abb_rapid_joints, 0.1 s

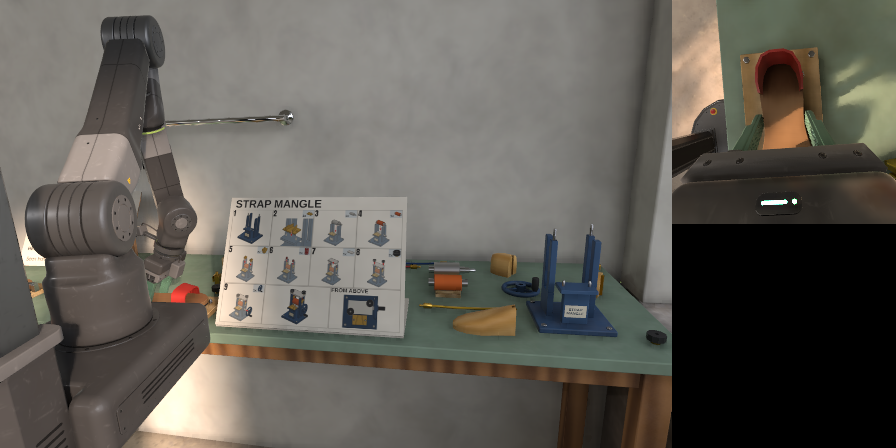R joints -12 52 108 62 27 46, 394 129 34, 2 41 -91, 100 -5 0, 60. Torso joints 512. Base. Camera -524 -497 458, 95 17 -25, 16 -99 -5
MoveAbsJ [-11.8,52.5,107.9,62.1,26.8,46.4], vmax, fine, tool0;
g_MoveTo 59.6;
Set_torso [512.0];
Set_base [0.0,0.0,0.0];

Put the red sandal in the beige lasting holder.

MoveAbsJ [-11.6,53.1,107.8,62.9,26.5,45.3], vmax, fine, tool0;
g_MoveTo 49.8;
Set_base [0.1,0.0,0.0];
